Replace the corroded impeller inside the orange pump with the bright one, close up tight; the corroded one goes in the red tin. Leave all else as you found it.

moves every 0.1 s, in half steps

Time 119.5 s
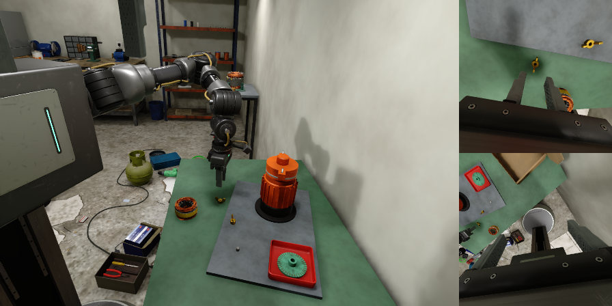C527 R471507303500600500461500408110e394451297 L498627436500600500474500403034e476533487

Re501504503 L500582500e511546493
Re501502503 L498560499e508536495
L501532498
hold
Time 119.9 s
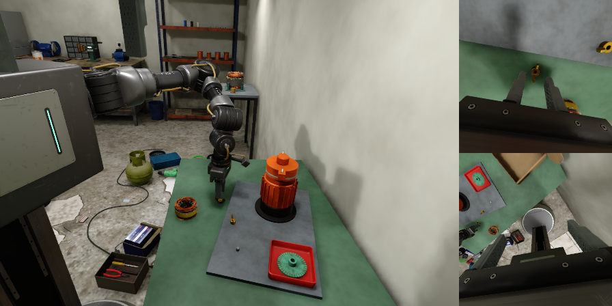C527 R471507303500600500461500408110e394452297 L497638436500600500474500403034e478540486

hold
hold
L500512500500502500500
L500526500
L499536502e502520497
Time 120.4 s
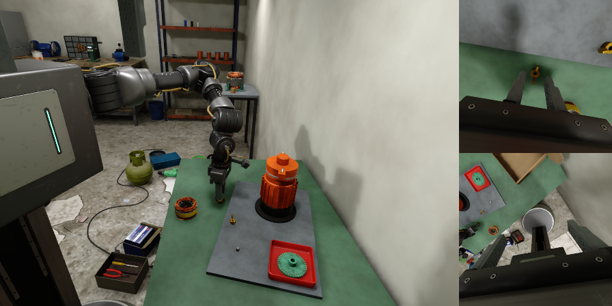C527 R470507303500600500461500408110e394452297 L497640436500600500473500404034e479541485

L500536500e502524497
L500528500e503520495
L500518500e505504496
L500508500e500504500
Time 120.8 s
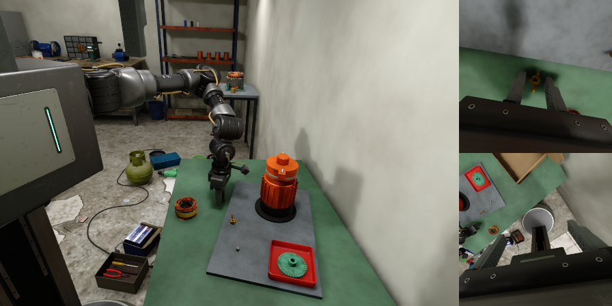C527 R470507303500600500461500408110e394451297 L498646436500600500473500404034e480544484

hold
hold
L500500500500500500466
hold
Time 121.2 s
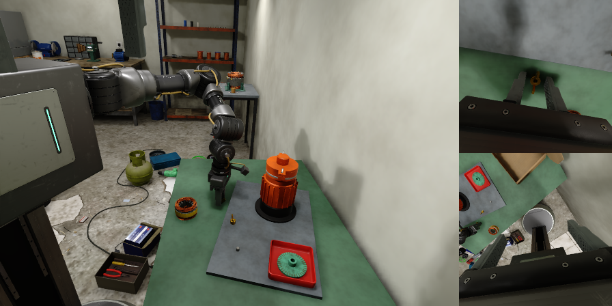C527 R470507303500600500461500408110e394451297 L498646436500600500473500404029e479545484

hold
hold
L498498499
L498492499
L500484500
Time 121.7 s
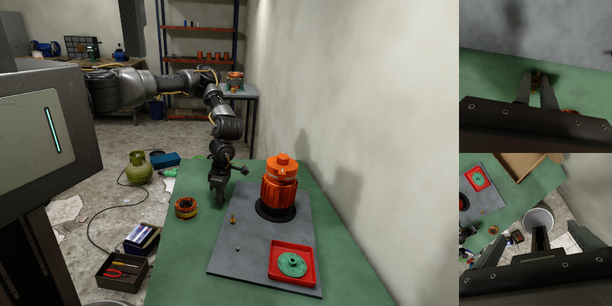C527 R471507303500600500461500408110e394451297 L497646436500600500473500404017e479545484

L500476500
L499472502
L500478500
hold
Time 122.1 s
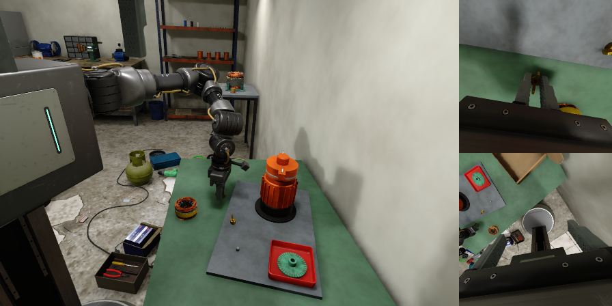C527 R470507303500600500461500408110e394451297 L498641436500600500473500404017e478543486

hold
hold
hold
hold
L500502500
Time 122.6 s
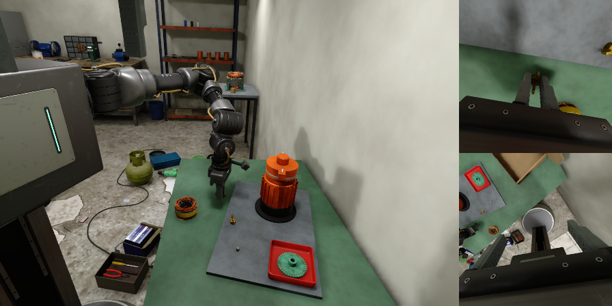C527 R470507303500600500461500408110e394451297 L498641436500600500473500404017e478543486

hold
hold
hold
L498474499
L499446497500498500500
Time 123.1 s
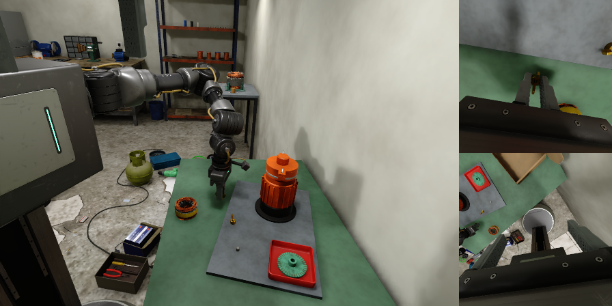C527 R471507303500600500461500408110e394451297 L498640436500600500473500404017e478543486

L501410491500494500500
L501390487500494500500e492460505
L501382484500492500500e496452500
L502388482502492501500e503446495
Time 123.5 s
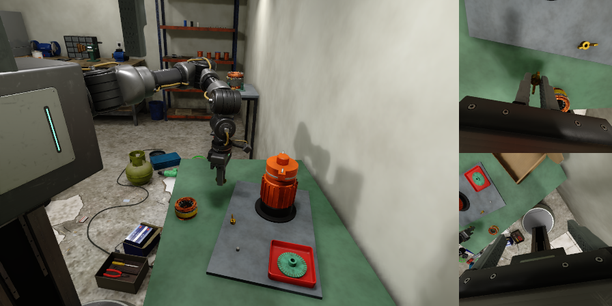C527 R470507303500600500461500408110e394451297 L498621434500600499477499403017e476536488

L505394484502492501500e504430486
L517388487502490501500e503410480
L531386491500488500500e496404481
L560394498500488500500e501412472
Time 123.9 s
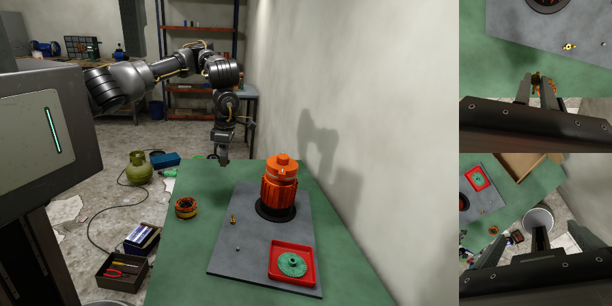C527 R471507303500600500461500408110e394451297 L501600431500600500483500401017e476521485

L590412507500488500500e509422463
L616438518502486501500e522438453
L630466526500486500500e534460446
L636486531501488498500
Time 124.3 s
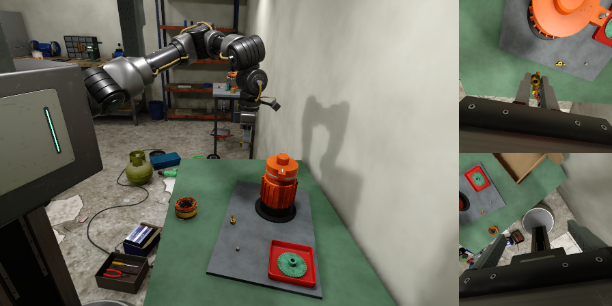C527 R470507303500600500461500408110e394451297 L521587434499600500492499400017e479509477

L635496532501490498500
L625502530502492497500
L607508524501494498500
L578522518501496498500
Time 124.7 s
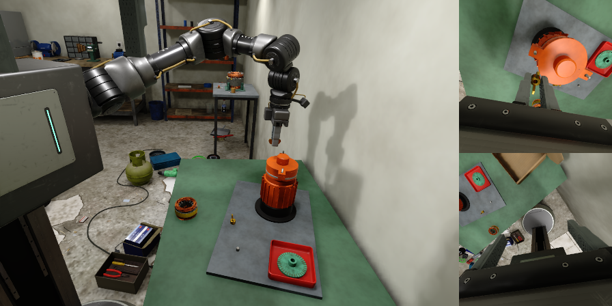C527 R471507303500600500461500408110e394451297 L544586440499600499498499400017e489507463

L551532513501496498500
L524528508
hold
L500502500
